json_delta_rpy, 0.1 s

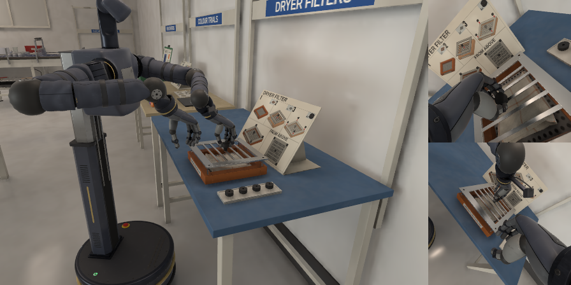R 422 -332 1042, 0 0 -100, 70 72 0, 30, tips 15 24 124, 21 69 125, 4 69 125, -12 69 122, -28 72 109. L 554 -123 962, 0 0 -100, -91 -42 0, 22, tips 16 -29 124, 23 -67 125, 4 -66 125, -12 -62 121, -28 -63 109. Base. Camera 618 -1222 1388, -9 93 -36, 99 10 0

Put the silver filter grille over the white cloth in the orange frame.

{"left": {"position": {"x": -0.3, "y": 0.2, "z": -0.5}, "rotation": {"roll": 0.0, "pitch": 0.0, "yaw": -0.5}, "grip": 0.07}}
